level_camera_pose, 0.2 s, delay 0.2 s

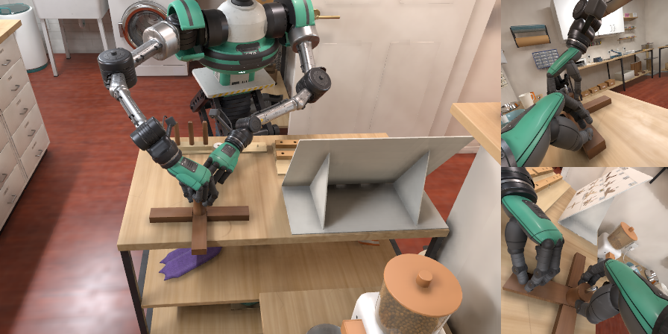R -115 692 770, -1 100 1, 99 1 -15, 23, tips 14 29 124, 24 67 125, 6 67 125, -10 40 64, -21 39 58. L -120 720 870, -54 78 -30, 12 43 89, 5, tips 16 -37 124, 24 -57 125, 6 -57 125, -10 -40 66, -22 -39 59. Base. Camera 757, 2 61 80, 100 -3 0
R471673443499600501599501485023t500500500i500500500m500500500r500500500l500500500 L470680467446578470512543589005t500500500i500500500m500500500r500500500l500500500 B500500500

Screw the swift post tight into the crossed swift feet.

R472673443499600501566501425007t505525490i497485495m500488495r500500496l501500497 L470682467446579470512542590019t494514502i500501500
